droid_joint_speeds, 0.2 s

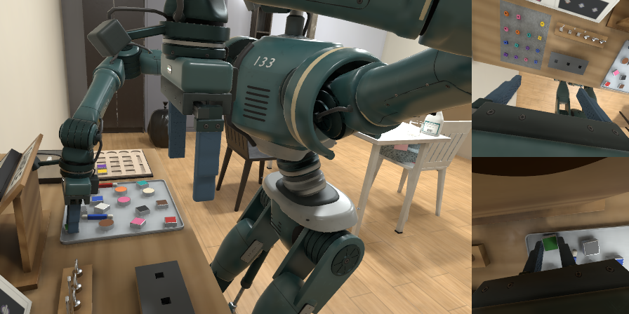R joints 92 20 -117 90 -96 60 -114, 488 -69 24, 13 2 -99, 12 -99 -1, 29. L joints -20 112 42 121 118 -96 44, 333 316 309, 0 0 -100, 0 -100 0, 110. Torso joints 366. Base. Camera 428 661 455, -38 -86 -34, -92 37 9

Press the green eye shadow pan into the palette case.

[0.00, 0.00, 0.00, 0.00, 0.00, 0.00, 0.00, 0.84, 0.00, 0.00, 0.00, 0.00, 0.00, 0.00, 0.00, 0.00, 0.000, 0.000, 0.000, 0.00]
